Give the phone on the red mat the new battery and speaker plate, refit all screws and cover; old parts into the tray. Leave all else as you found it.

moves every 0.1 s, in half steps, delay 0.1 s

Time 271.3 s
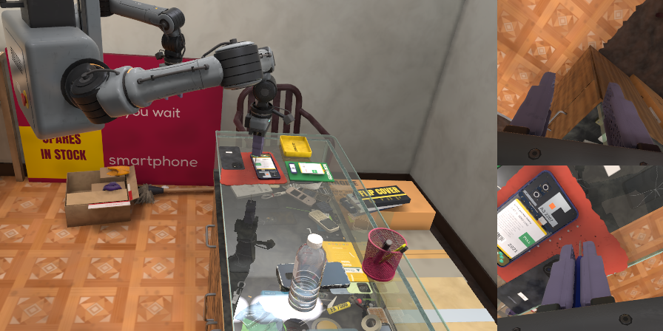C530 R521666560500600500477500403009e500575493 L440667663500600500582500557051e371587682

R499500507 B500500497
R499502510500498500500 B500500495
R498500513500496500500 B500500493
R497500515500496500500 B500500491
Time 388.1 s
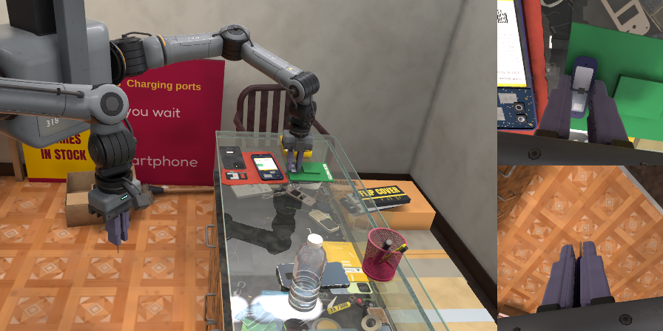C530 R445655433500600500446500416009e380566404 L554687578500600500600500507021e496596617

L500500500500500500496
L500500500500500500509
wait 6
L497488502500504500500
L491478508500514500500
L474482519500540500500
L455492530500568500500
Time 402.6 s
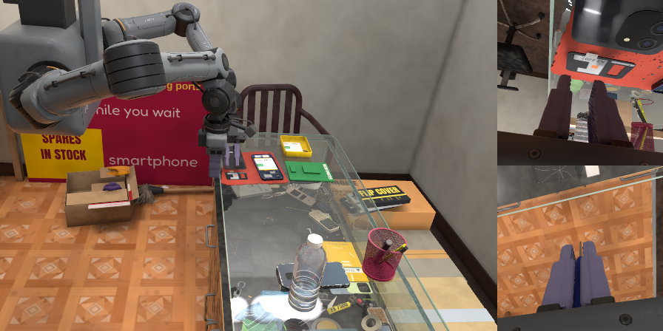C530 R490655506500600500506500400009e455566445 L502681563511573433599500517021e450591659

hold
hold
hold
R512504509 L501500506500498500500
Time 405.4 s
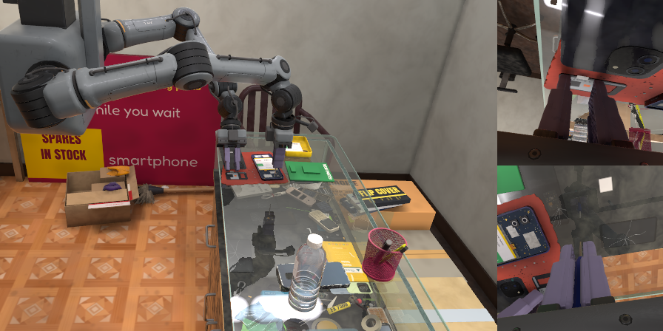C530 R536667545500600500511500401009e472583506 L503686565512573433599500517021e450596660

Le500508500
L500502500500500500497
hold
hold
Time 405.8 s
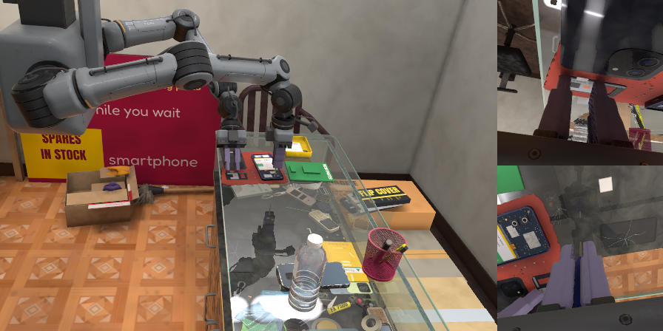C530 R536667545500600500511500401009e472583506 L503686565512573433599500517021e450597660

hold
L500502500500500500497
hold
L499502498500500500497
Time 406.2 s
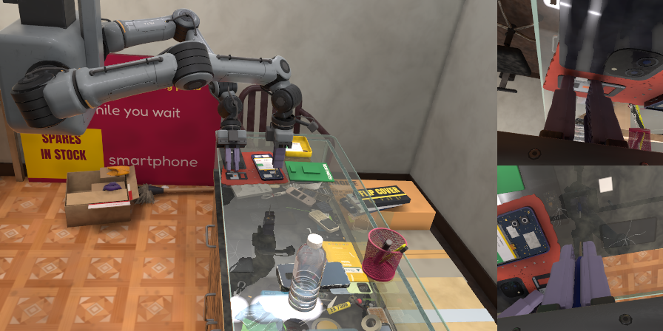C530 R536667545500600500511500401009e472583506 L503686565512573433599500517015e450597660

hold
L497502499500500500497
hold
hold
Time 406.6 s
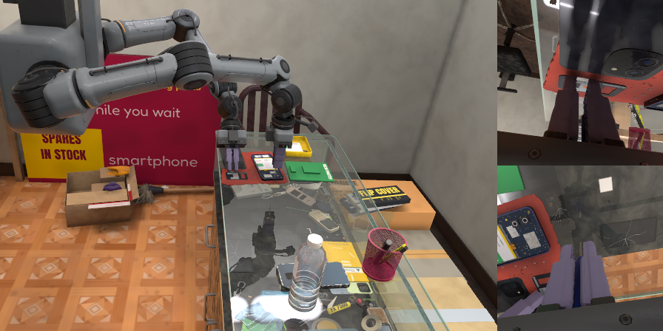C530 R536667545500600500511500401009e472583506 L503686565512573433599500517011e450597661

hold
L499502498501500502497
hold
hold
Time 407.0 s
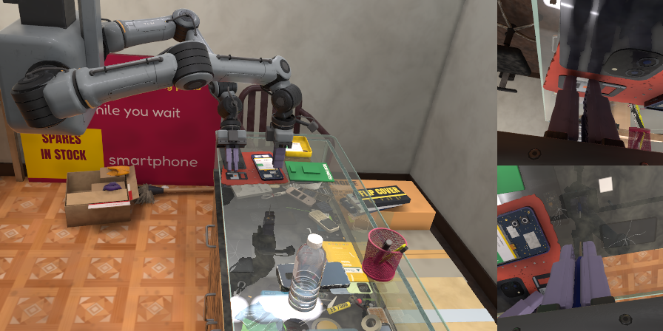C530 R536667545500600500511500401009e472583506 L503686565512573433598500517011e450597660

hold
L503486501
L513474502
L539476503500498500500
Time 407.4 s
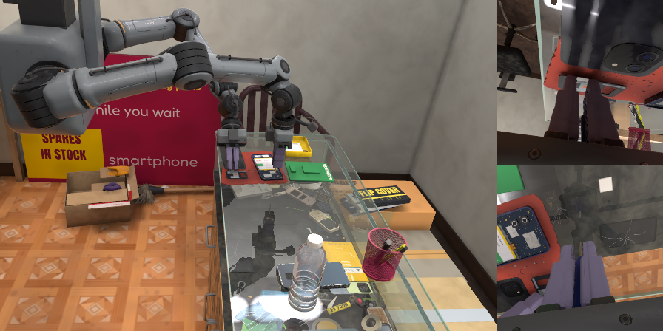C530 R536667545500600500511500401009e472583506 L503686565511573433598500517010e450596660

L563486506499496498500
R502500499 L577492510500496500500
L580494512500496500500e526502460
L578494509500496500500
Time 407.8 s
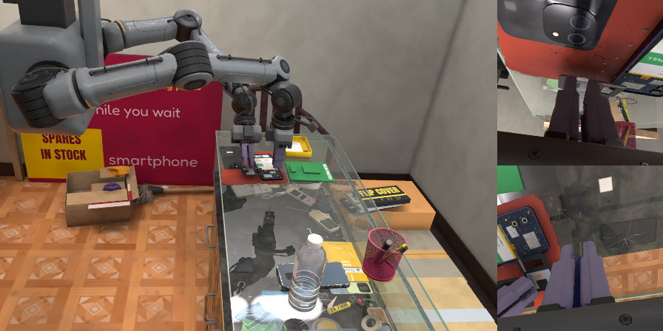C530 R536667545500600500511500401009e472583507 L517682567513573433598501520010e452596657

L569496509500494500500
L547508506
L525516504
L510512501
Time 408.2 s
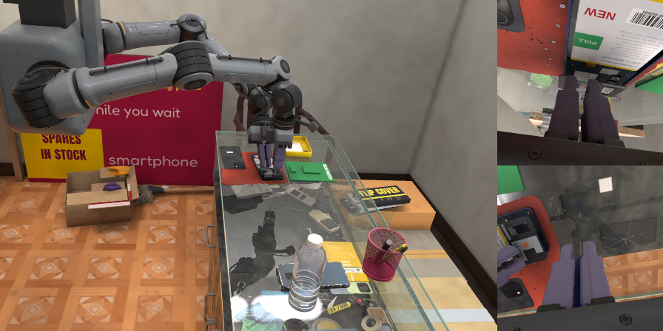C530 R536667545500600500511499401009e472583507 L530682568515573433597501522010e457598649

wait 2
L500500500
hold
L500504500499498498500
L500508500
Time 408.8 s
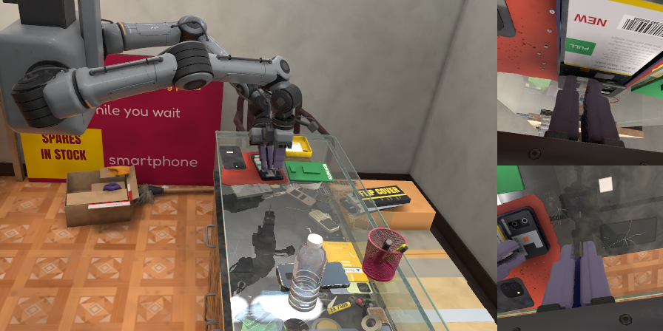C530 R536667545500600500511500401009e472583507 L531683568515573433597501523010e458599648

hold
hold
hold
L501502502
L500504500
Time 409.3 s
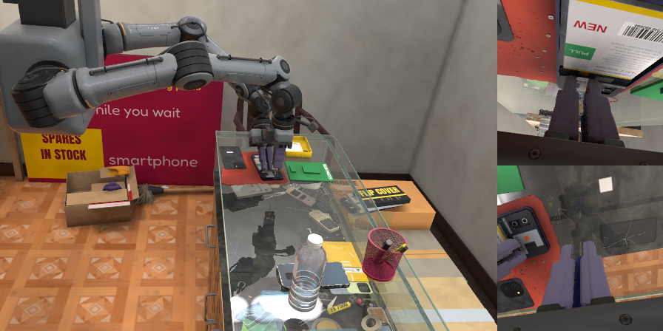C530 R536667545500600500511500401009e472583507 L531684568516573433597500523010e457600648

L500504500
hold
hold
L500500500502500499511
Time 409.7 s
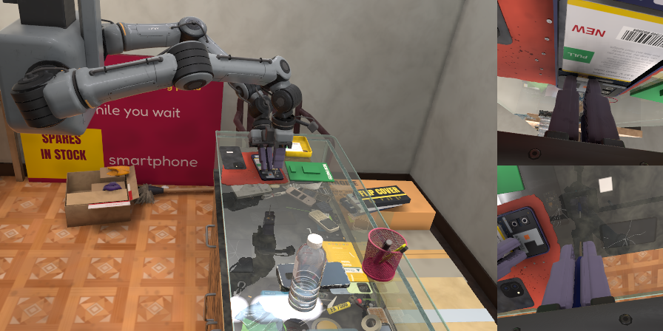C530 R536667545500600500511500401009e472583507 L531685568516573433597500523010e457600648

hold
hold
hold
hold
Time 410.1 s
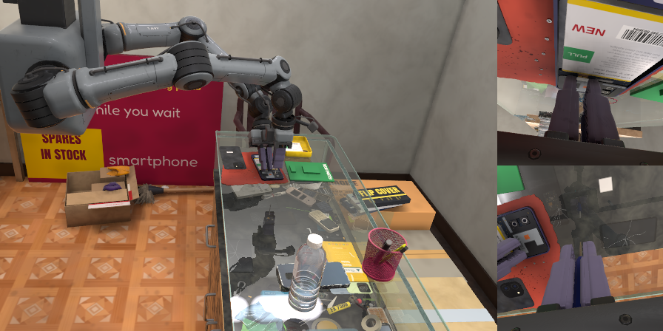C530 R536667545500600500511500401009e472583507 L531685568516573434597499523010e458600648

hold
L500498500
L500494500
L501488497
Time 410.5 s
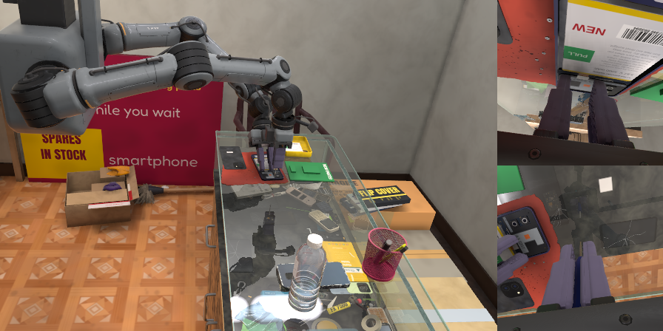C530 R536667545500600500511500401009e472583507 L531685568516573434597499523021e458600648

L507492489
L513498479
L515502473
L513502474
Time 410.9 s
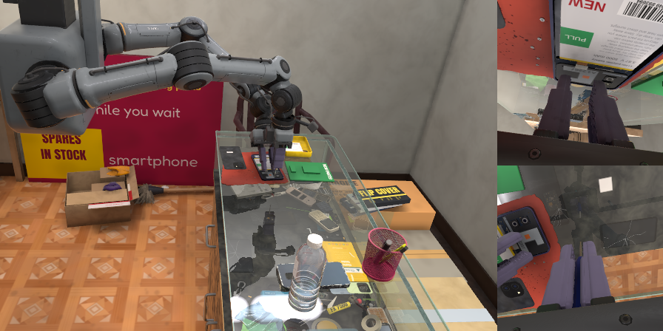C530 R536667545500600500511500401009e472583507 L533683565516573434597499523021e458600646

hold
L502500496
hold
L500500500501500502479
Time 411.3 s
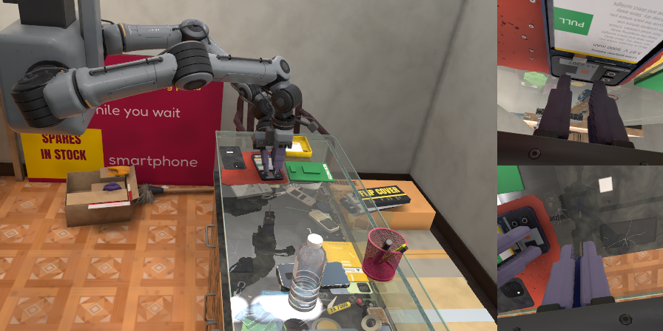C530 R536667545500600500511500401009e472583507 L534684563516573434597499523021e460601643

hold
hold
hold
hold
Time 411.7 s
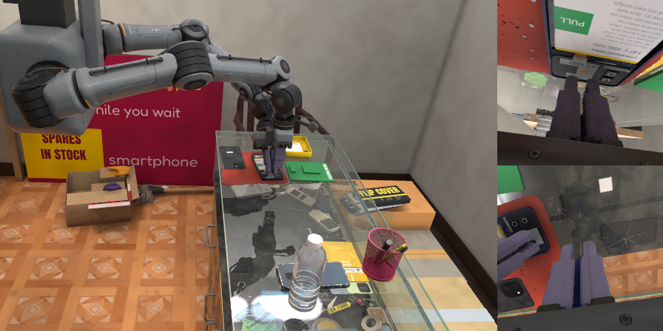C530 R536667545500600500511500401009e472583507 L534684563516573434597500523002e460600643

hold
L500502500
L500508500
L500512500
L500512500
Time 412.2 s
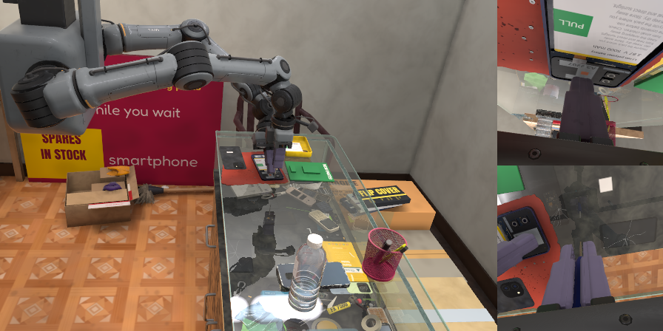C530 R536667545500600500511500401009e472583507 L534684563516573434597500523000e460601642

L500510500
L500514500500500500500
hold
hold
